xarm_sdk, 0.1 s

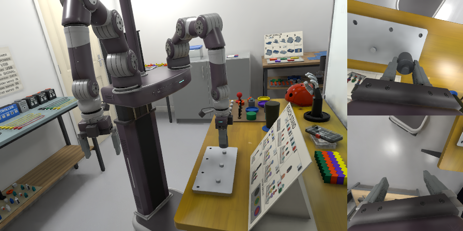R 174 -445 982, 0 -1 -100, 78 62 0, 94. L 372 41 833, 0 0 -100, -34 94 0, 40. Base. Camera 837 -824 1364, -61 70 -37, 79 60 -13
right.set_servo_cartesian([173.9, -444.8, 981.5, -179.7, 0.4, 128.4])
right.set_gripper_position(850)
left.set_servo_cartesian([372.0, 40.9, 832.6, -179.8, 0.2, -160.3])
left.set_gripper_position(363)
base.move(0.0, 0.0, 0.0)

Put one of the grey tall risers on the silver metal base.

right.set_servo_cartesian([173.7, -444.8, 981.5, -179.8, 0.4, 128.5])
left.set_servo_cartesian([374.5, 35.6, 825.0, -179.6, 0.3, -159.9])
left.set_gripper_position(275)
